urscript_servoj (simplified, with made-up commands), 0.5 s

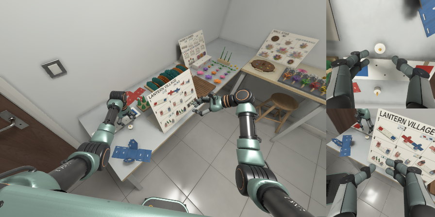R joints 28 8 83 57 -93 15, 605 -113 260, 20 76 -62, 98 -15 13, 22, tips 0 -20 145, 12 19 147, -12 19 146. L joints 30 8 63 7 -93 -41, 577 308 81, 0 0 -100, -80 60 0, 51, tips 0 34 145, 12 -34 146, -12 -34 146. Torso joints 838. Base. Camera 134 8 794, 63 8 -77, 13 -99 0
right: servoj([0.4941, 0.1337, 1.4470, 0.9962, -1.6172, 0.2623])
right: rq_move(211)
right: set_thumb([0.000, -0.020, 0.145])
right: set_index([0.012, 0.019, 0.147])
right: set_middle([-0.012, 0.019, 0.146])
left: servoj([0.5272, 0.1455, 1.1023, 0.1255, -1.6280, -0.7134])
left: rq_move(151)
left: set_thumb([0.000, 0.034, 0.145])
left: set_index([0.012, -0.034, 0.146])
left: set_middle([-0.012, -0.034, 0.146])
set_torso([0.838])
set_base([0.000, 0.000, 0.0000])

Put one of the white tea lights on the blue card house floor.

right: servoj([0.4938, 0.1331, 1.4477, 0.9950, -1.6172, 0.2625])
right: set_index([0.012, 0.019, 0.146])
left: servoj([0.5310, 0.1341, 0.9956, 0.1154, -1.5249, -0.7202])
left: rq_move(150)
left: set_thumb([0.000, 0.035, 0.145])
set_base([0.000, 0.000, 0.0002])
